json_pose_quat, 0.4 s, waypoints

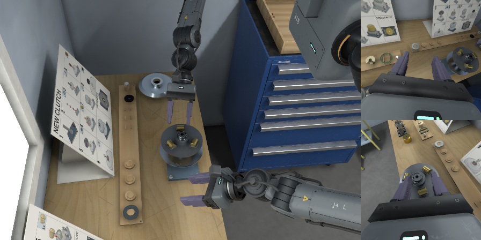R 424 -9 162, 15 79 -60, 98 -19 -1, 52. L 424 287 214, 75 -33 -57, -41 -91 0, 60. Base. Camera 526 782 1073, -9 -65 -75, -99 10 3
{"right": {"position": [0.424, -0.009, 0.162], "rotation": [0.288, -0.692, -0.565, -0.345], "gripper": 0.052}, "left": {"position": [0.424, 0.287, 0.214], "rotation": [0.095, 0.867, -0.186, 0.452], "gripper": 0.060}, "base": [0.000, 0.000, 0.000]}

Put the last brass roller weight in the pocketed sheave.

{"right": {"position": [0.435, 0.011, 0.171], "rotation": [0.230, -0.776, -0.459, -0.367], "gripper": 0.042}}
